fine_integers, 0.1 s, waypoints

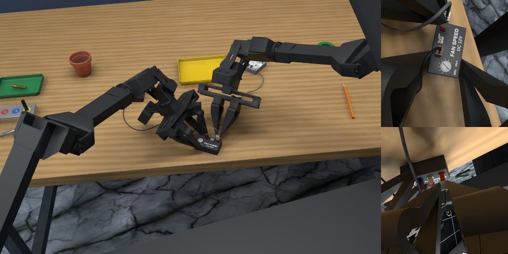R 402 -43 847, -58 47 -66, -63 -78 -1, 7. L 414 0 818, -38 -46 -81, -77 64 0, 34. Camera -244 165 1567, 68 -15 -72, -26 -96 -5
40211,-4348,84696,-24836,8689,11208,729,41379,-39,81798,10780,-23056,3568,3393

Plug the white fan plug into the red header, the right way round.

40194,-4372,84433,-24869,8681,11205,0,41289,-113,81814,10803,-23118,3510,2394
